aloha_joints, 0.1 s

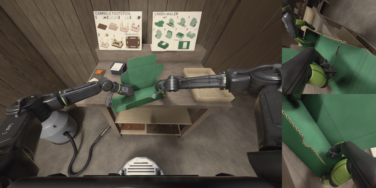R joints 97 35 -120 102 42 -50 58, 556 -144 905, 18 -27 -95, 88 48 3, 55, tips 15 12 124, 24 82 125, 7 82 125, -10 40 66, -21 39 60. L joints 68 39 -83 91 84 -40 -55, 540 83 879, 43 -2 -90, 4 100 0, 0, tips 14 -32 124, 22 -43 123, 5 -44 122, -11 -44 56, -22 -42 51. Torso joints 442. Base. Head 0 49. Camera 98 0 1409, 66 0 -75, 0 -100 0
[1.181, 0.689, -1.456, 1.590, 1.471, -0.693, -0.959, 0.00, 0.014, -0.032, 0.124, 0.022, -0.043, 0.123, 0.005, -0.044, 0.122, -0.011, -0.044, 0.056, -0.022, -0.042, 0.051, 1.689, 0.604, -2.091, 1.775, 0.729, -0.879, 1.019, 0.57, 0.015, 0.012, 0.124, 0.024, 0.082, 0.125, 0.007, 0.082, 0.125, -0.010, 0.040, 0.066, -0.021, 0.039, 0.060, 0.442, 0.000, 0.000, 0.000, -0.001, 0.851]

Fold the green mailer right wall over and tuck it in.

[1.164, 0.686, -1.462, 1.569, 1.484, -0.688, -0.985, 0.00, 0.021, -0.075, 0.101, 0.016, -0.027, 0.114, 0.005, -0.033, 0.113, -0.011, -0.043, 0.056, -0.022, -0.042, 0.051, 1.694, 0.609, -2.092, 1.769, 0.739, -0.878, 1.011, 0.55, 0.015, 0.014, 0.124, 0.024, 0.082, 0.125, 0.006, 0.081, 0.125, -0.010, 0.040, 0.067, -0.021, 0.039, 0.059, 0.442, 0.000, 0.000, 0.000, 0.000, 0.848]
